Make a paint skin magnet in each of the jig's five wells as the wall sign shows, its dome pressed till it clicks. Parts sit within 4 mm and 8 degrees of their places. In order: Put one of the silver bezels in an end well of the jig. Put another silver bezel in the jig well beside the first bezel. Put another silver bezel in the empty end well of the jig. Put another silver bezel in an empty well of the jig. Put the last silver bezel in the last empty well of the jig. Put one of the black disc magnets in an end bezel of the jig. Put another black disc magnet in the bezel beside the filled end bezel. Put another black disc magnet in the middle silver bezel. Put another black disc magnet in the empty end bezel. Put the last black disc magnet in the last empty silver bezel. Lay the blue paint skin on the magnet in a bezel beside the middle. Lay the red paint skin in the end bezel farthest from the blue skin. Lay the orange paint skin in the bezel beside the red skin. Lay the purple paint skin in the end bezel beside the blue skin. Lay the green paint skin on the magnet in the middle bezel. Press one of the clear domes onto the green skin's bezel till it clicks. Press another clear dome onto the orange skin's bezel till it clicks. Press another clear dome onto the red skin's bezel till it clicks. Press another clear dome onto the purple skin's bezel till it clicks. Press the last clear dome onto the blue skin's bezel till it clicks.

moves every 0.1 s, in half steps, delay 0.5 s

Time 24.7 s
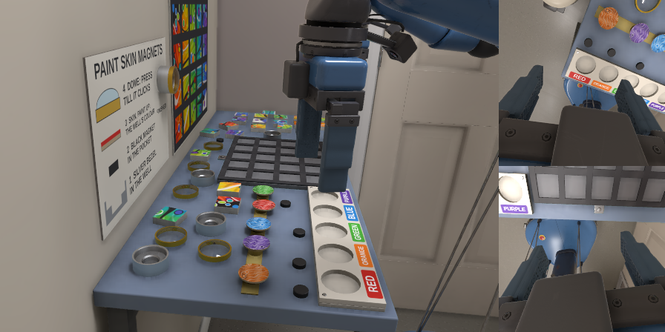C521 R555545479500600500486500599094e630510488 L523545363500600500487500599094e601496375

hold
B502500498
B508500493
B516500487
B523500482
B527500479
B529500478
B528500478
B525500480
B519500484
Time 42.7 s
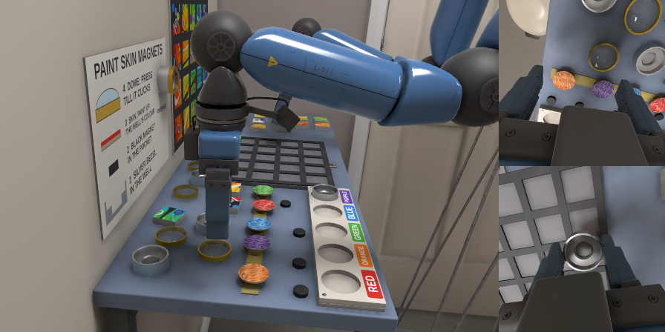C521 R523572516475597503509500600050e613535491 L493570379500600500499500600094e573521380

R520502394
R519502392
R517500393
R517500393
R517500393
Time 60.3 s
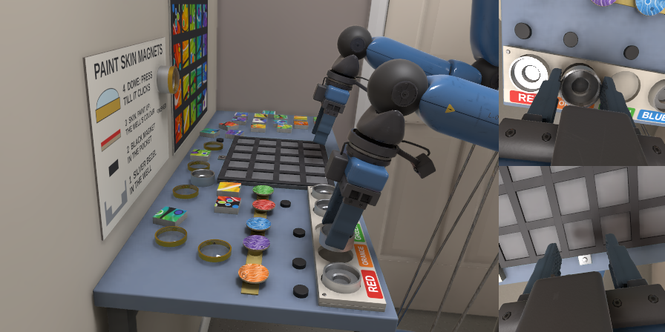C521 R545575492475597502509500600058e638534489 L536582388475597502509500600051e630535381

L500508500
L500514500
L500518500
L500516500
L500512500
L500508500
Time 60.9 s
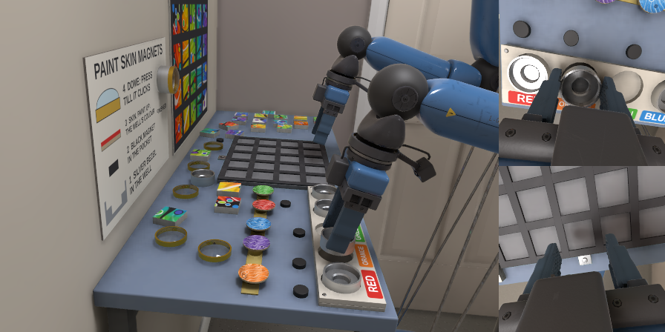C521 R545575492475597502509500600058e638534489 L536583388475597502509500600051e630535381

hold
hold
L500500500500500500510
L500500500500500500507
hold
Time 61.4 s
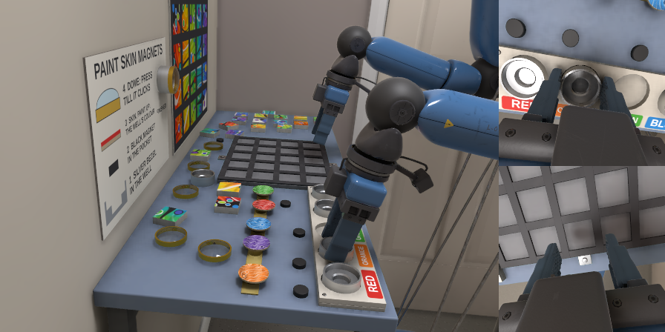C521 R545575492475597502509500600058e638534489 L536587388475597502509500600051e630535381

hold
hold
hold
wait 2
L500484500
L499468503
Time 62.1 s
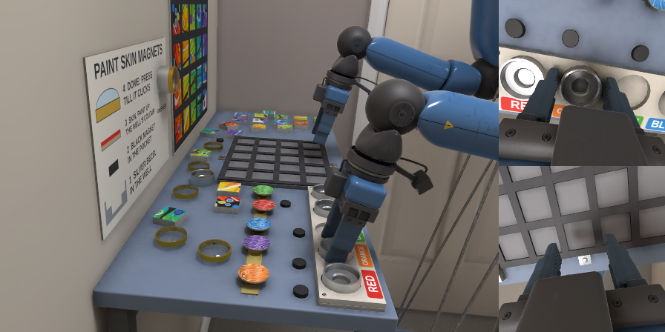C521 R545575492475597502509500600058e638534489 L536587388475597502509500600058e630535381

L488446515501500502500
L476432529501500504505
L458446552500500506500
L439470571501500508500
L432488580501500510500
L432496582501500510500
L432498582501500510500
